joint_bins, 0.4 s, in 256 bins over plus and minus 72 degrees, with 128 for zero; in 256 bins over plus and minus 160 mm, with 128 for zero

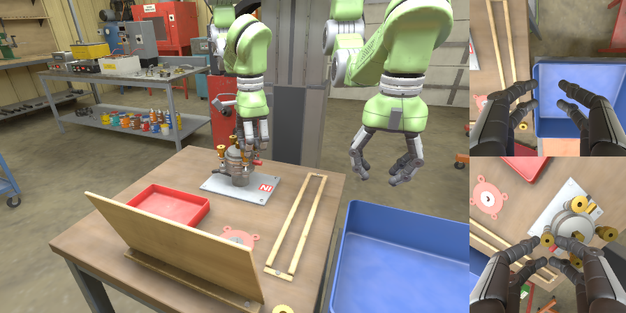R joints -35 -14 80 42 128 138 -58, 433 53 958, 0 0 -100, -75 -66 -1, 22, tips 19 -19 147, 18 19 147, -18 8 143, -18 -8 143. L joints 19 -8 64 62 105 165 -5, 482 337 980, 0 0 -100, 0 100 0, 32, tips 18 24 146, 18 -24 146, -18 -24 146, -18 24 146. Torso joints 762. Base. Camera 975 296 1251, -78 -42 -47, -45 89 -5

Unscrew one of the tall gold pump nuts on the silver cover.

129 140 108 141 120 139 208 53 128 127 128 128 129 128 128 134 130 128 122 130 128 128 128 128 128 128 128 64 128 128 128 128 128 128 128 128 128 128 128 128 128 128 128 128
